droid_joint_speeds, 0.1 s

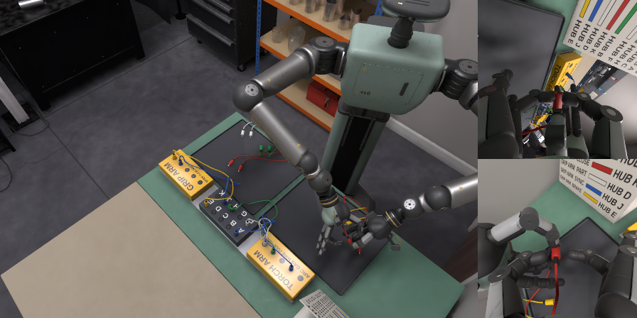R joints 96 39 -118 108 -16 -15 -143, 614 -7 138, 48 60 -64, 50 -79 -37, 28, tips 0 -24 129, 23 101 130, 0 23 130, -23 103 129. L joints 88 40 -112 106 -13 -16 -60, 620 -2 126, 50 -64 -59, 69 -11 71, 7, tips 0 15 127, 23 -77 146, 0 -10 130, -23 -76 145. Torso joints 806. Base. Camera 1177 -205 1271, -56 -18 -81, -29 96 -1

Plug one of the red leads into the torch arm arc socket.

[-0.05, -0.04, -0.01, -0.06, 0.04, 0.00, -0.03, 0.82, 0.000, 0.000, 0.000, 0.000, 0.000, 0.000, 0.000, -0.010, 0.000, 0.000, 0.000, 0.000, 0.00, 0.00, 0.00, 0.00, 0.00, 0.00, 0.00, 1.00, 0.000, 0.000, 0.000, 0.000, 0.000, 0.000, 0.000, 0.000, 0.000, 0.000, 0.000, 0.000, 0.000, 0.000, 0.000, 0.00]
